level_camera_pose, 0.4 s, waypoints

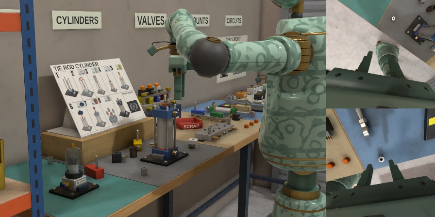R 557 438 2259, 0 100 0, 59 0 81, 44. L 51 221 1322, 0 100 1, 21 -1 98, 44. Base. Camera 506, 0 20 98, 100 0 0
R639609815500600500559500581044 L513555581500600501521499598044 B500500500

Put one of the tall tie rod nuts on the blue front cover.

R639611815500600500559500580044 L513555580
